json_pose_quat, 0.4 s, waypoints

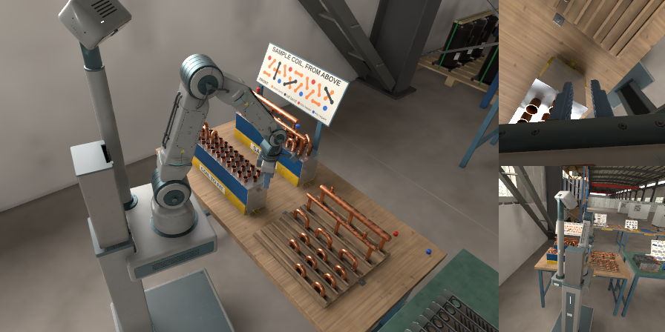R 419 -10 188, -1 1 -100, -62 -79 0, 24. Base. Camera -142 -850 1097, 38 67 -64, 89 -45 6
{"arm": {"position": [0.419, -0.010, 0.188], "rotation": [0.001, -0.945, 0.326, 0.006], "gripper": 0.024}, "base": [0.000, 0.000, 0.000]}

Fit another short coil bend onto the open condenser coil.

{"arm": {"position": [0.435, -0.122, 0.139], "rotation": [0.000, -0.846, 0.533, 0.005]}}
